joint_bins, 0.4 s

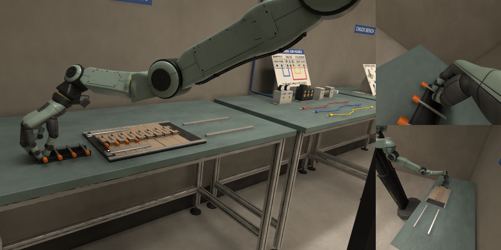R joints -10 52 37 36 -73 -69, 771 254 26, 1 3 -100, 28 96 3, 2, tips 20 44 149, 31 65 151, 8 66 150, -13 49 78. Torso joints 648. Camera -80 638 403, 57 -76 -30, -79 -62 7

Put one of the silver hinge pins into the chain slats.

128 127 137 127 122 133 0 128 128 128 127 127 127 128 127 127 128 128 125 128
